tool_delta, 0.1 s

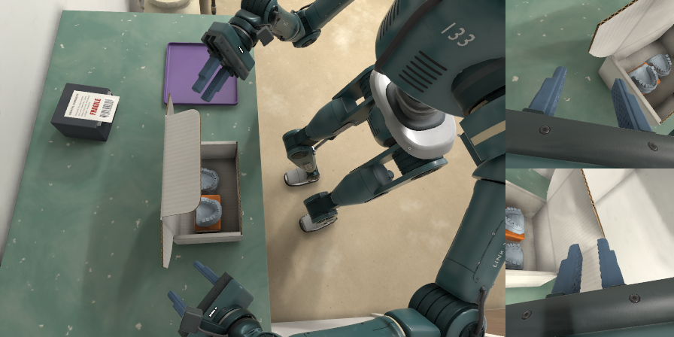R -57 501 357, -51 24 -82, -51 -85 7, 20. L -70 584 5, -59 65 48, 63 -1 78, 54. Base. Camera 744, 8 93 36, 100 -8 0

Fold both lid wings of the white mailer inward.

R471490481503484534534 L500500500 B500500500
